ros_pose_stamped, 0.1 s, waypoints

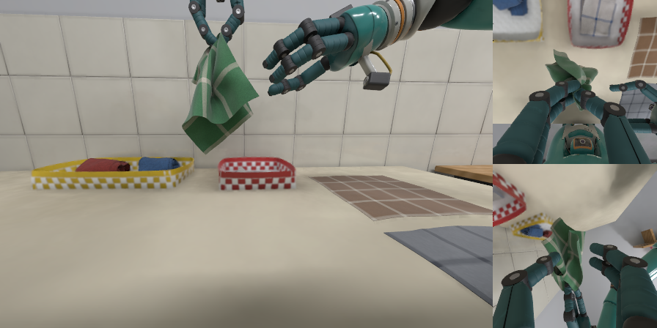R 458 -67 1010, 9 90 -43, -95 21 23, 42, tips 0 -30 146, 12 30 147, -12 29 147. L 521 29 1090, 0 1 -100, -6 -100 -1, 0, tips 0 6 146, 12 -1 147, -12 -5 148. Base. Head -3 12. Camera 185 -5 935, 98 -5 -21, -5 -100 0
right_pose: {position: {x: 0.4584, y: -0.0669, z: 1.0101}, orientation: {x: -0.482, y: 0.695, z: 0.405, w: 0.349}}
right_gripper: {position: 0.0424}
right_thumb: {thumb_x: 0.0000, thumb_y: -0.0301, thumb_z: 0.1458}
right_index: {index_x: 0.0115, index_y: 0.0297, index_z: 0.1472}
right_middle: {middle_x: -0.0115, middle_y: 0.0290, middle_z: 0.1466}
left_pose: {position: {x: 0.5214, y: 0.0293, z: 1.0902}, orientation: {x: -1.000, y: 0.028, z: -0.001, w: 0.003}}
left_gripper: {position: 0.0000}
left_thumb: {thumb_x: 0.0000, thumb_y: 0.0059, thumb_z: 0.1463}
left_index: {index_x: 0.0115, index_y: -0.0008, index_z: 0.1469}
left_middle: {middle_x: -0.0115, middle_y: -0.0047, middle_z: 0.1484}
base: {forward: 0.0000, left: 0.0000, turn_left: 0.000}
head: {pan: -0.051, tilt: 0.210}

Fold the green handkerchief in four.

right_pose: {position: {x: 0.4591, y: -0.0642, z: 1.0115}, orientation: {x: -0.482, y: 0.695, z: 0.405, w: 0.349}}
right_gripper: {position: 0.0420}
right_thumb: {thumb_x: 0.0000, thumb_y: -0.0303, thumb_z: 0.1458}
right_index: {index_x: 0.0115, index_y: 0.0297, index_z: 0.1471}
right_middle: {middle_x: -0.0115, middle_y: 0.0291, middle_z: 0.1466}
left_pose: {position: {x: 0.5239, y: 0.0280, z: 1.0894}, orientation: {x: -0.999, y: 0.042, z: -0.002, w: 0.003}}
left_thumb: {thumb_x: 0.0000, thumb_y: -0.0096, thumb_z: 0.1388}
left_index: {index_x: 0.0115, index_y: 0.0098, index_z: 0.1417}
left_middle: {middle_x: -0.0115, middle_y: 0.0103, middle_z: 0.1414}
base: {forward: -0.0001, left: -0.0004, turn_left: 0.000}
head: {pan: -0.049, tilt: 0.214}
